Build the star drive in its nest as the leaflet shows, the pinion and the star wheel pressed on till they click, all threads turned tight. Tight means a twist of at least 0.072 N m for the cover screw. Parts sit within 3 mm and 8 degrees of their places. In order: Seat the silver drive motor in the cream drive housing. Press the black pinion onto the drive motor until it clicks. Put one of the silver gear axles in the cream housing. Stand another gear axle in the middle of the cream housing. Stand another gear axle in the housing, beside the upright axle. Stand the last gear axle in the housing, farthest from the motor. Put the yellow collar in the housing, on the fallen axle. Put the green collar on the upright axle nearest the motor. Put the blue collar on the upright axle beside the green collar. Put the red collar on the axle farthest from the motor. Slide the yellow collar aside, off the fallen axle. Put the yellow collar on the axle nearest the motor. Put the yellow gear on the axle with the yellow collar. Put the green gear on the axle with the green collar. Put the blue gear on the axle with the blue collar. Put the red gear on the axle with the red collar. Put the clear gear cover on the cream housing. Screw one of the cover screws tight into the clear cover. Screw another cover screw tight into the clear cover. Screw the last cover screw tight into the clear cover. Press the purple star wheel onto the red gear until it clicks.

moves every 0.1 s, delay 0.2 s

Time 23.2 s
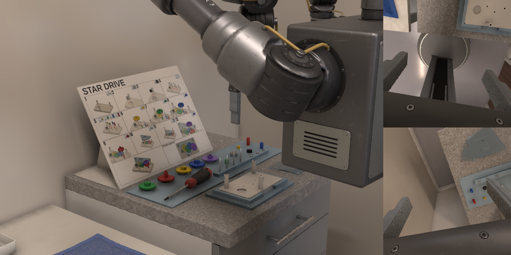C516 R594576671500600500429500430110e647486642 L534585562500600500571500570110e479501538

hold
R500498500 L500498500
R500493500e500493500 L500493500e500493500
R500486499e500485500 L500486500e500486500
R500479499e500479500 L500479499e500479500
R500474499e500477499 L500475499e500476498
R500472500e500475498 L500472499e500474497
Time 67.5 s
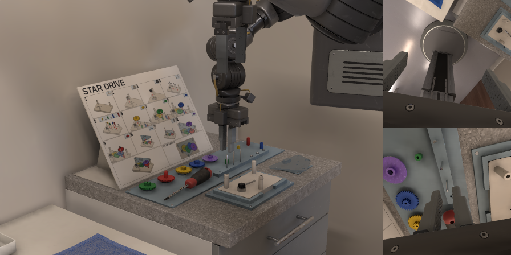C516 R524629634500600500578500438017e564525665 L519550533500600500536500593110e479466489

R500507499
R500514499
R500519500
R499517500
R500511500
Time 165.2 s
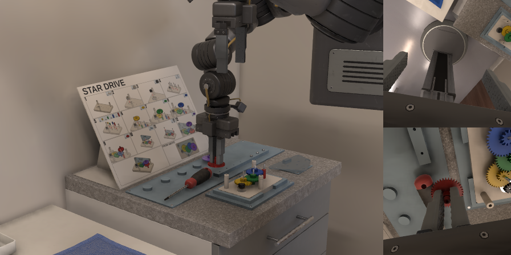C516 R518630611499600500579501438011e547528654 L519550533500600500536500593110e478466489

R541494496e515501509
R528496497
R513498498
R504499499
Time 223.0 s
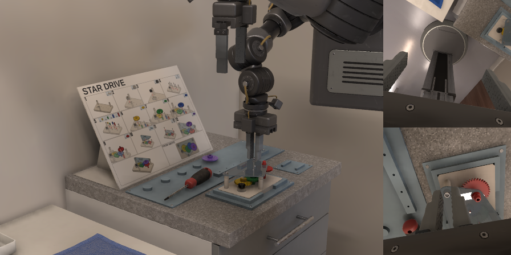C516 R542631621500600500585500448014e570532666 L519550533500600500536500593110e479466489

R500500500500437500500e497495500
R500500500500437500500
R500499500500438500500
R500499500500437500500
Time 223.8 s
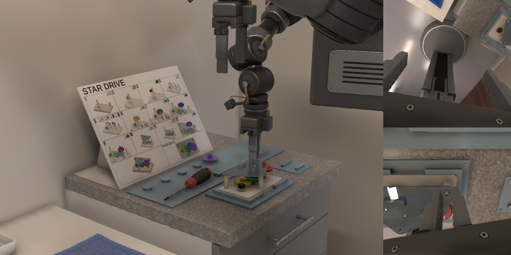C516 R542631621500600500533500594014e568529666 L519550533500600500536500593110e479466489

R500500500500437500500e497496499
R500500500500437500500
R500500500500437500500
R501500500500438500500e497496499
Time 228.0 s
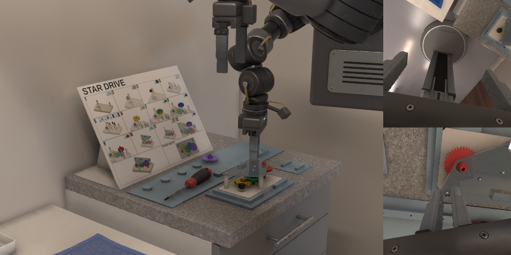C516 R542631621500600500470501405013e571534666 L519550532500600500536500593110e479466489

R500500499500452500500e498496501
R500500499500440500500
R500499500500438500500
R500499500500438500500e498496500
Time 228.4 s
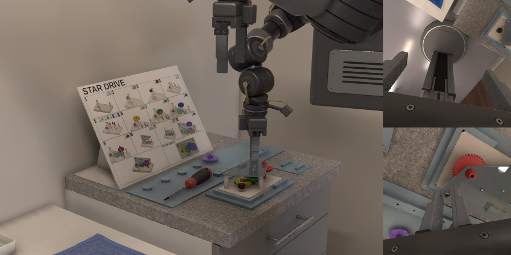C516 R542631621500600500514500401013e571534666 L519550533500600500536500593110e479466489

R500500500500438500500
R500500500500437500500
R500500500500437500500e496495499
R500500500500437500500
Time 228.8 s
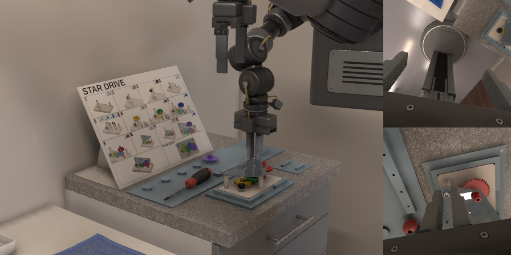C516 R542631621500600500586500448013e570532666 L519550533500600500536500593110e479466489

R500500499500438500500
R501500500500437500500
R501499500500437500500e496495499
R500500500500437500500
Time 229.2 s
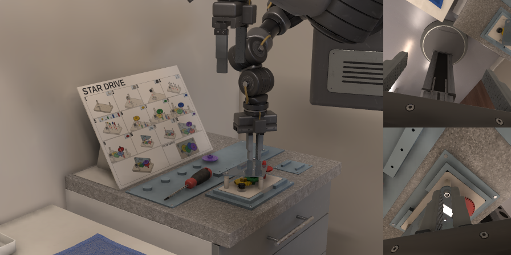C516 R542631620500600500594500534013e569531666 L519550533500600500536500593110e479466489

R499500500500438500500
R500500500500438500500
R500499500500438500500e497495500
R500499500500438500500
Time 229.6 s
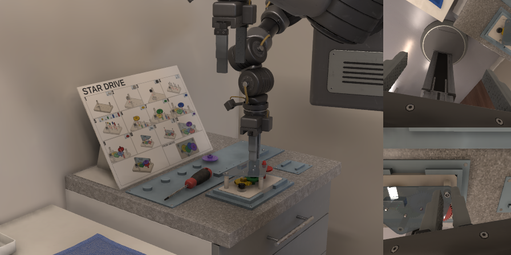C516 R542631621500600500532500595013e568529666 L519550533500600500536500593110e479466489

R500500500500437500500
R500500499500436500500e496496499
R500500500500437500500
R500500500500438500500
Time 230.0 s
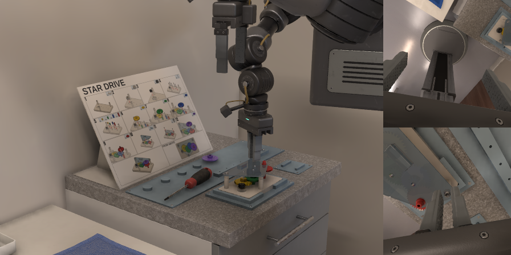C516 R542631621500600500447500585013e567528666 L519550533500600500536500593110e479466489

R500500500500438500500e498497500
R500500500500437500500
R500500500500441500487e497495500
R500500500500462500500
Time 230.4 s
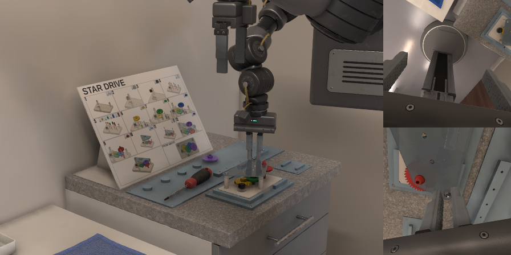C516 R542631621500600501401500512013e565527665 L519550533500600500536500593110e479466489

hold
hold
hold
hold
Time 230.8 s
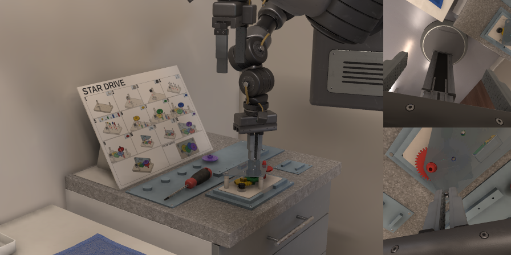C516 R542631621500600501405500467007e564525665 L519550533500600500536500593110e479466489

R500500499500525500500
R500500499500549500500
R500500500499562500500e503501501
R500500500499563500500
R500500500500563500500
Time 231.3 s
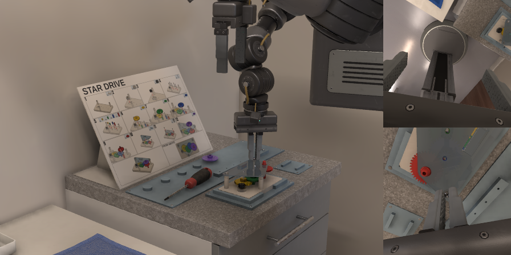C516 R542631621500600501400500500007e565526665 L519550533500600500536500593110e479466489

R501500499501563500500
R500500499501563500500
R500500500500562500500e502503500
R500500500500563500500
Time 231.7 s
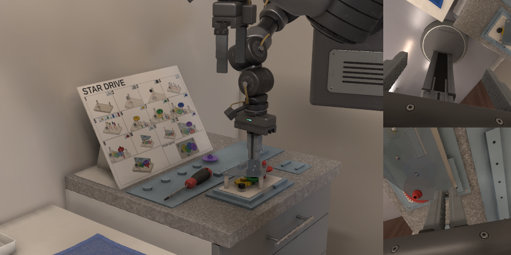C516 R542631621500600500437500578007e566527666 L519550533500600500536500593110e479466489

R500500500500562500500
R500500499500563500500
R500500500500563500500e502502500
R500500499500563500500
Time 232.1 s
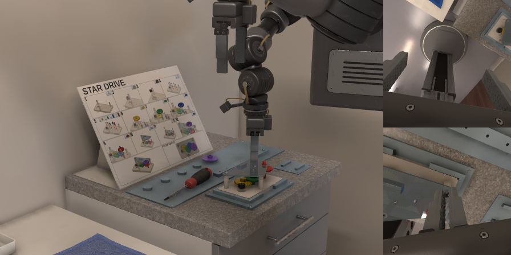C516 R542631621500600500521500598007e568529666 L519550533500600500536500593110e479466489

R500500499500563500500
R500500499500563500500
R500500499500563500500e501502500
R500500500500562500500
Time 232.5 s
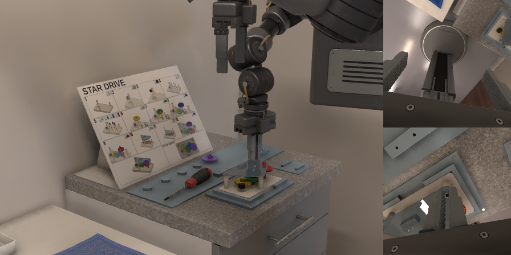C516 R542631621500600500589500545007e569531666 L519550533500600500536500593110e478466489

R500500500500562500500
R500500500500563500500
R500500500500563500500e501502500
R500500499500563500500
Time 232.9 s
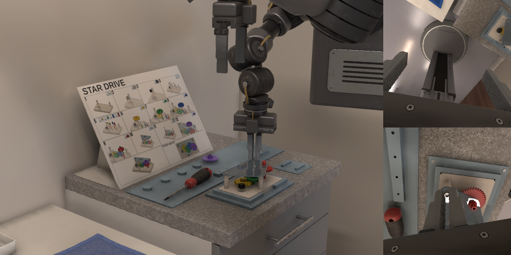C516 R542631621500600500591500459007e570532666 L519550533500600500536500593110e478466489

R500500499500562500500
R500500499500563500500
R500500500500559500510e501503499
R500500500500538500506
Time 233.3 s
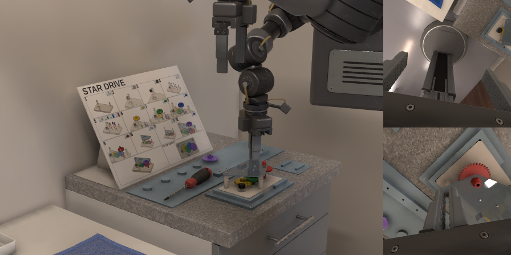C516 R542631621500600500525500403007e571533666 L519550533500600500536500593110e479466489

hold
hold
R500500500500496500500
R500500500500475500500
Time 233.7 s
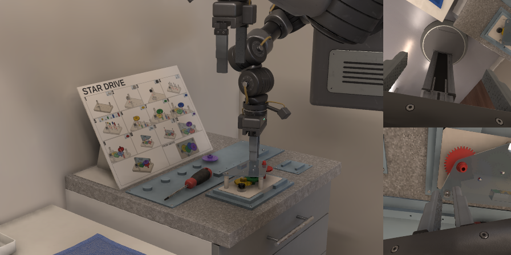C516 R542631621500600500470500405013e571534666 L519550532500600500536500593110e479466489

R500500499500452500500
R500500499500440500500e497496500
R500499500500438500500
R500499500500437500500
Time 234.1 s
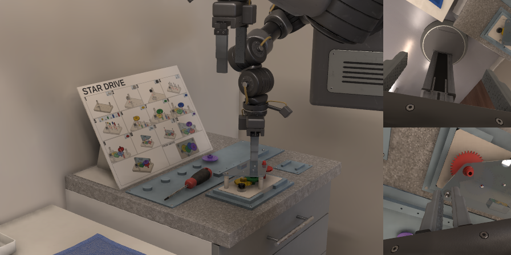C516 R542631621500600500503500400013e571534666 L519550533500600500536500593110e479466489

R500500500500438500500e497494501
R500500500500437500500
R500500500500437500500
R501500499500437500500
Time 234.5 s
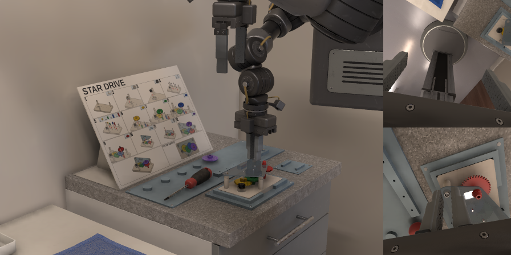C516 R542631621500600500579500439013e570532666 L519550533500600500536500593110e479466489

R501500500500437500500e497495500
R500500500500438500500
R500499500500437500500
R500499500500437500500
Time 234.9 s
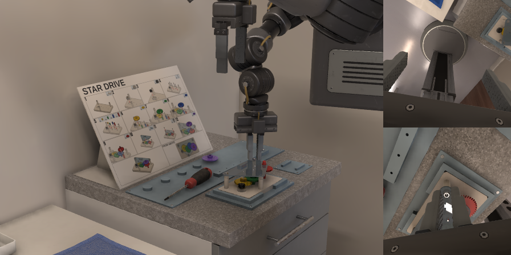C516 R542631621500600500597500523013e569531666 L519550533500600500536500593110e479466489

R500500500500437500500e497497499
R500500500500438500500
R500500500500437500500
R500500500500437500500e497495500
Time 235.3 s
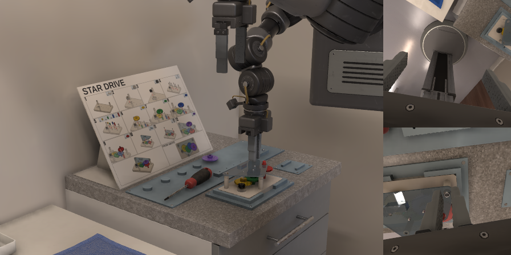C516 R542631621500600500543500590013e568530666 L519550533500600500536500593110e479466488

R500500500500437500500
R500499500500437500500
R500500499500437500500e497496500
R500500499500437500500
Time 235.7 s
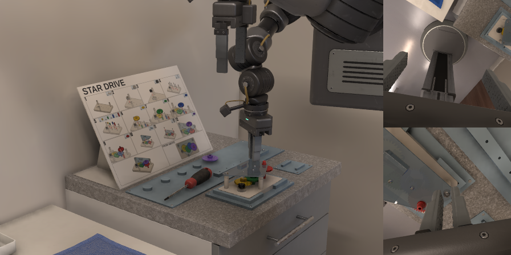C516 R542631621500600500457500590013e566528666 L519550533500600500536500593110e479466489

R500500500500437500500
R500500500500438500500e497496499
R500500500500442500487
R500499500500462500500
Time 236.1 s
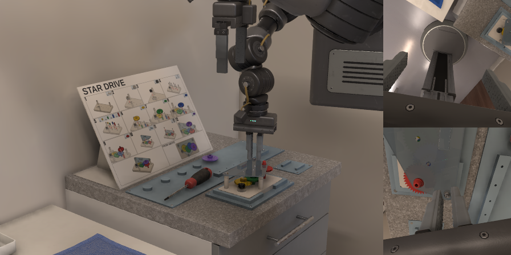C516 R542631621500600500403500522013e565527665 L519550533500600500536500593110e479466489

R500499500500485500500
R500500500
hold
hold
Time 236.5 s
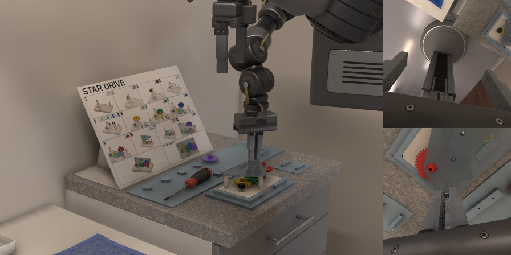C516 R542631621500600500405500468008e565526665 L519550533500600500536500593110e479466489

R500500500500525500500
R500500500500550500500e501502500
R500500500500562500500
R501500500500562500500
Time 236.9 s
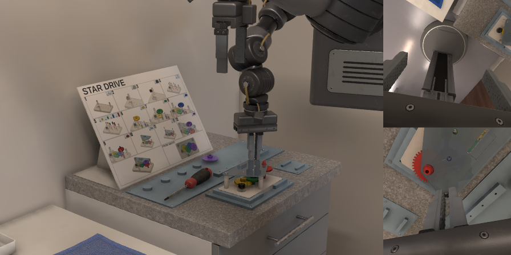C516 R542631621500600500401500489007e565526665 L519550533500600500536500593110e479466489

R501500500500562500500e503503501
R500500499500563500500
R500500499500563500500
R500500500500562500500
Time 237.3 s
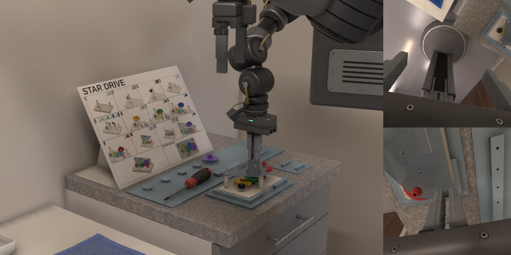C516 R542631621500600500429500570007e566527665 L519550533500600500536500593110e479466489

R500500500500562500500e503503501
R500500500500563500500
R500500499500563500500e502502501
R500500499500563500500
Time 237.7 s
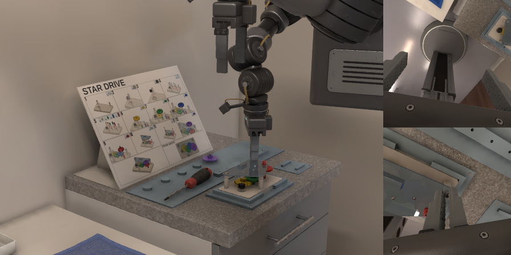C516 R542631621500600500510500600007e567529666 L519550533500600500536500593110e479466489

R500500499500562500500
R500500499500562500500e502503500
R500500499500563500500
R500500499500562500500
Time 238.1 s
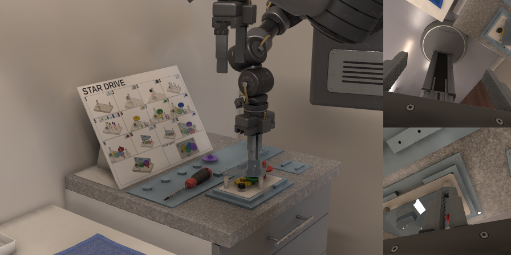C516 R542631621500600500584500555007e569530666 L519550533500600500536500593110e479466489

R500500499500562500500e502503500
R500500499500563500500
R500500499500563500500
R500500499500563500500
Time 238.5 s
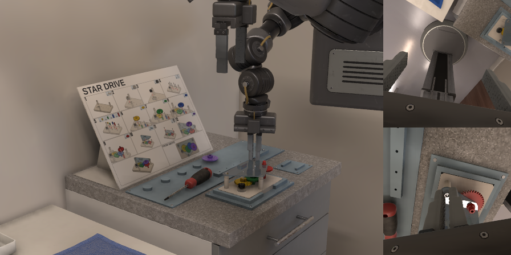C516 R542631621500600500595500469007e570532666 L519550533500600500536500593110e479466489

R500500499500563500500e501502500
R500500499500562500500
R500500500500562500500
R500500500500560500500
